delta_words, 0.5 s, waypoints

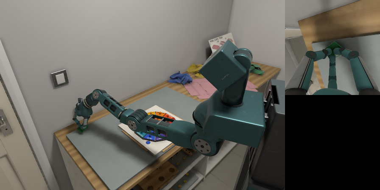R -383 732 914, -29 96 0, 96 29 0, 7, tips 0 -11 152, 11 6 152, -10 6 152. Base. Camera 785, -2 51 86, 100 4 0

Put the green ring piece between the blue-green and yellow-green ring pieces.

R up 123 tipaway 0 close 7t500512494i485491491m515491491 B500500500
